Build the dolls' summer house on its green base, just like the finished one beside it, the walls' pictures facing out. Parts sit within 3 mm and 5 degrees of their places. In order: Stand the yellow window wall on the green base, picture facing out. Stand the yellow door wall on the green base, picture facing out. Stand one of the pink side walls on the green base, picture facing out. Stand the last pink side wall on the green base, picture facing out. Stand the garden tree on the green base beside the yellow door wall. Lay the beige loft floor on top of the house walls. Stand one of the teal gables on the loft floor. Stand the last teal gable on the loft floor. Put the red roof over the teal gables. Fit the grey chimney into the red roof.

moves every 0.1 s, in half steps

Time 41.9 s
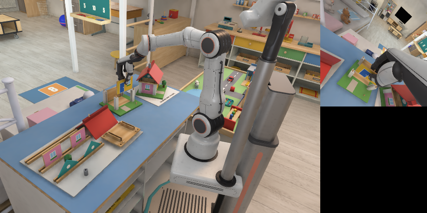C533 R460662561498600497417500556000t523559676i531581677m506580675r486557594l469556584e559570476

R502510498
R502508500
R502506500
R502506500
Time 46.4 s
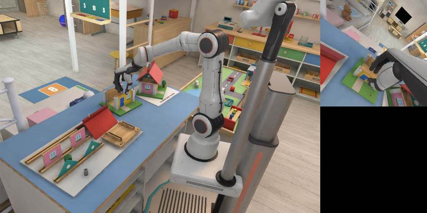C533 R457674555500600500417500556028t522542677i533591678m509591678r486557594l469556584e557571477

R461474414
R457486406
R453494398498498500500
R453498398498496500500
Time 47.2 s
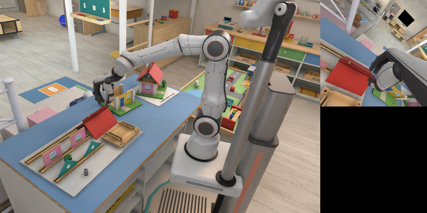C533 R437671512501600501416500554028t522542676i533591678m509591678r486557594l469556584e560570469

R453500398
R455498400498498502500
R455498400498496502500
R455500402
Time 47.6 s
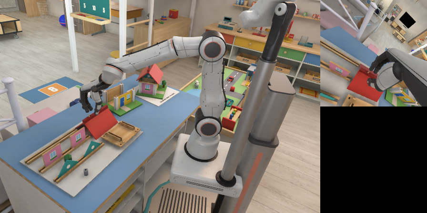C533 R427671490500600501415500553028t521542676i533591678m509591678r486557594l469556584e554571468

R455500402
R455500400498498500500
R455500400
R455500402
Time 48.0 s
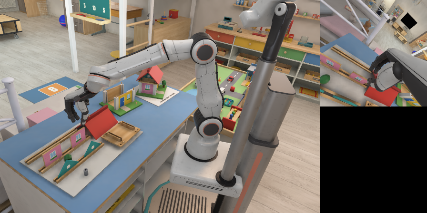C533 R416671468501600501415500552028t521542676i533591678m509591678r486557594l469556584e545573465

R455502402498498502500
R455502400498496502500
R457500400
R457500402
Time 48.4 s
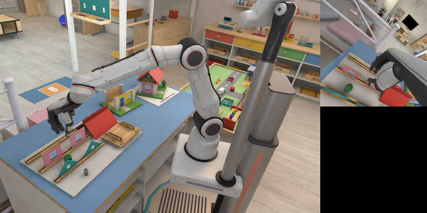C533 R406672446500600501414500551028t521542676i533591678m509591678r486557594l469556584e534577458

R459504412498498500500
R467508426
R478508452498498502500
R490506476
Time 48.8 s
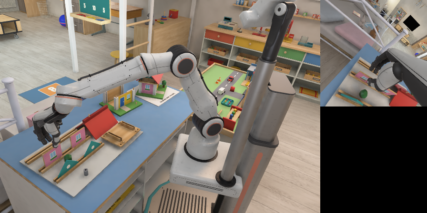C533 R399674432501600500413500550028t521542676i533591678m509591678r486557594l469556584e525582452

R498502492
hold
hold
hold
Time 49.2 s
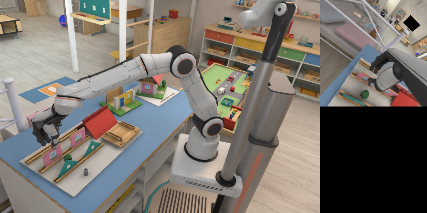C533 R399674431500600500413500550028t521542676i533591678m509591678r486557594l469556584e524582451

hold
hold
R504496506
hold
hold
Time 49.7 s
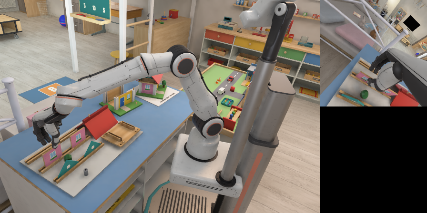C533 R399674432500600500413500550028t521542676i533591678m509591678r486557594l469556584e525582452

hold
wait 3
R502506502
R504518500
R504534500
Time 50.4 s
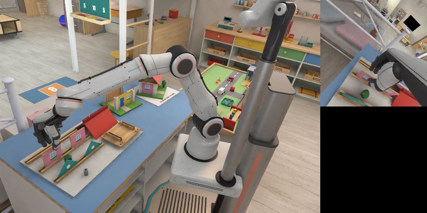C533 R399677432500600500413500550028t521542676i533591678m509591678r486557594l469556584e524583452

R504542500
R504544502
R504540502
R502526502
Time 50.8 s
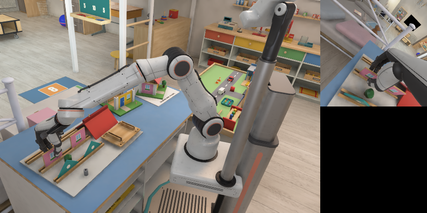C533 R399687432500600500413500550028t521542676i533591678m509591678r486557594l469556584e522584451

R502512502
hold
hold
hold
Rt501511500i497493499m498491497
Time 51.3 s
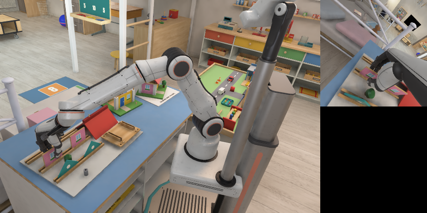C533 R399688432500600500413500550028t521542676i533591678m509591678r486557594l469556584e521584451

hold
Rt501512499i498493499m498492498
Rt502514497i499493498m499492498
Ri499492498m499492498
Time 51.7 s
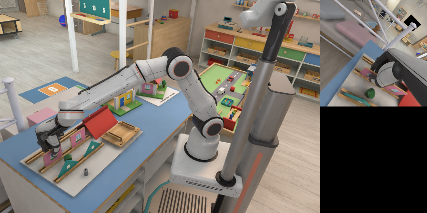C533 R399688432500600500413500550002t523557676i530581676m506580675r486557594l469556584e521584451

Rt501511497i499493498m500492497
Rt502517495i500493498m500491496
Rt502519494i500492498m500490495
Rt502522492
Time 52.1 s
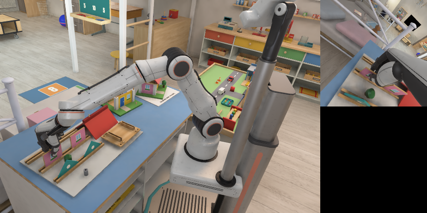C533 R399687432500600500413500550001t523558676i530580677m505579675r486557594l469556584e521584451

Rt501524491i500490497
R504500502t501525490i499490496
hold
R502498502
R502490502
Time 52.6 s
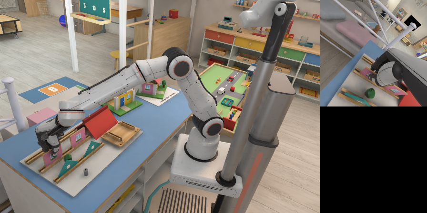C533 R399687432500600500413500550000t522558676i530580677m505580675r486557594l469556584e521584451

R502478502
R504458506
R506442514500496500500
R512430528500492500500
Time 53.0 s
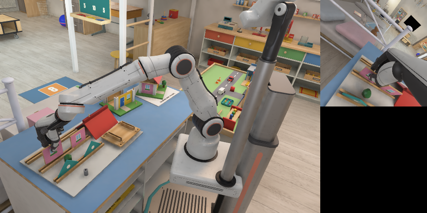C533 R400680433500600500413500549000t523559676i530581677m505579675r486557594l469556584e524582452

R518428542500488500500
R525432562500484500500
R531440576500480498500
R537454586500476498500
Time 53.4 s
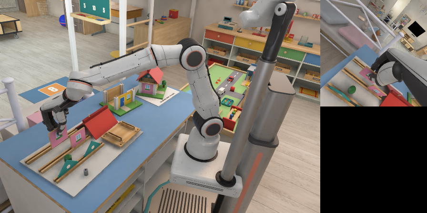C533 R405666445500600500408500538000t523559676i530581677m505579675r486557594l469556584e535576459

R539468592500474500500
R541478596500474500500
R541482600502474500500
R541484600502474500500
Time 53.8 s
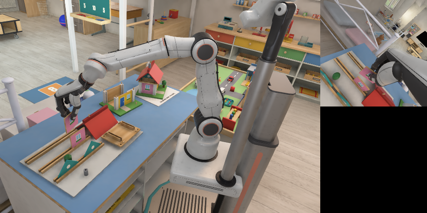C533 R413661465500600501402500519000t523559676i530581677m505579675r486557594l469556584e547572466

R541486600500472498500
R541488598500472498500
R541492596502474500500
R541494598502474500500
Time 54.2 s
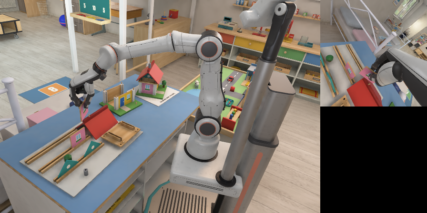C533 R422659487500600502400500498000t523559676i530581677m505579675r486557594l469556584e553571470

R541496598500472498500
R541496600500472498500
R541498598502472500500
R541500598502472500500
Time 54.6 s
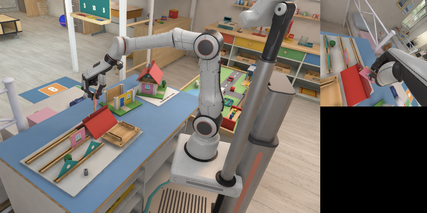C533 R431658508499600502403499478000t523559676i530581677m505579675r486557594l469556584e553571474

R541500600502472498500
R541500602502472498500
R541500600500470498500
R543500598500470498500
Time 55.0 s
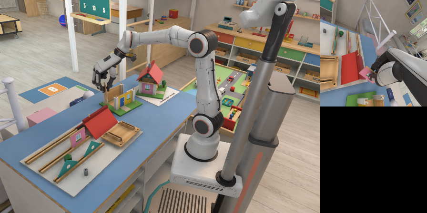C533 R439658530498600502410499457000t523559676i530581677m505579675r486557594l469556584e547574483

R541500600502472498500
R541502598502472498500
R541502598502472496500
R541502598502472496500
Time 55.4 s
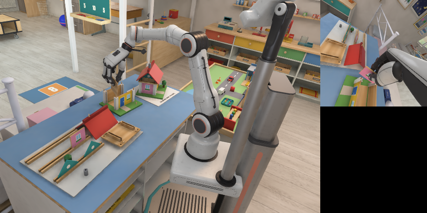C533 R448658551497600503421499439000t523559676i530581677m505579675r486557594l469556584e541579497

R539500594502474498500
R537502588502474498500
R535502584502476496500
R531502574500480496500
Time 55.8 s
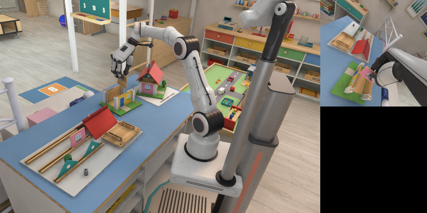C533 R457658571496600503434499425000t523559676i530581677m505579675r486557594l469556584e536590513

R529502566502482498500
R522506550502484498500
R516510534502488496500
R508510518
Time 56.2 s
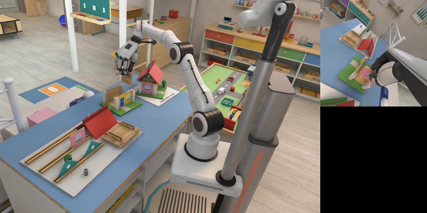C533 R462659583496600503443500418000t523559676i530581677m505579675r486557594l469556584e533600524

R504506506
R502502498
hold
R500498496500498500500
